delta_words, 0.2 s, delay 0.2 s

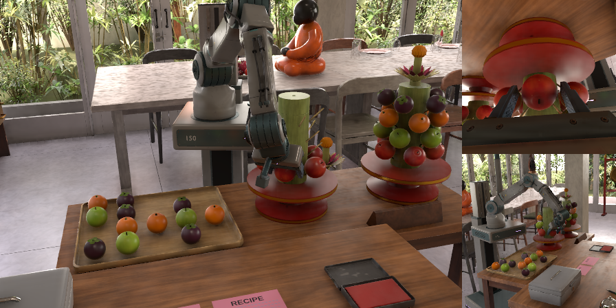R 126 454 1029, 26 71 66, -93 0 37, 69. Base. Camera 590, -1 37 93, 100 2 0

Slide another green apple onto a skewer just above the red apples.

R left 28 up 29 near 31 tipnear 2 cw 2 tipleft 1 B500500500
